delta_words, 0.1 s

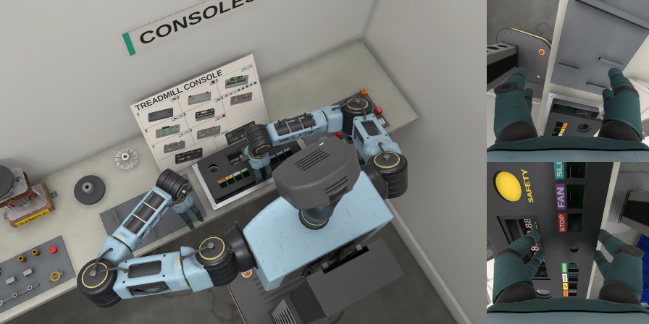R 42 1371 554, -1 100 2, 45 2 -89, 77, tips 19 -46 131, 19 48 132, -19 48 132, -19 -45 131. L -193 1341 400, 0 100 0, -68 0 73, 112, tips 19 66 131, 19 -66 131, -19 -66 131, -19 66 131. Base. Camera 1435, 0 92 38, 100 0 0

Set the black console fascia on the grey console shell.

R down 11 near 1 tipaway 0 close 15t500515500i500474498m500474498r500527497 L right 0 tipaway 0t500500500i500500500m500500500r500499501 B500500500
